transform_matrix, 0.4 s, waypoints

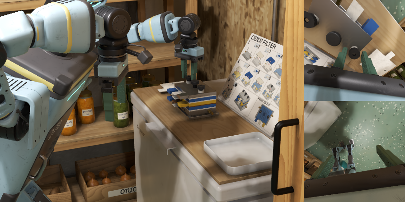R 354 -247 302, 0 0 -100, 0 -100 0, 110. L 452 522 134, -1 0 -100, -82 57 1, 37. Base. Camera 648 -1357 748, -17 92 -35, 98 17 -3
right matrix: 1.000 0.000 0.000 0.354 0.000 -1.000 0.000 -0.247 0.000 0.000 -1.000 0.302; gripper: 0.110
left matrix: -0.573 -0.820 -0.009 0.452 -0.820 0.573 0.003 0.522 0.002 0.009 -1.000 0.134; gripper: 0.037
base: 0.000 0.000 0.000

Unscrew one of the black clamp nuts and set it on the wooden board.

left matrix: -0.999 -0.039 -0.009 0.452 -0.039 0.999 0.002 0.522 0.008 0.003 -1.000 0.134; gripper: 0.000
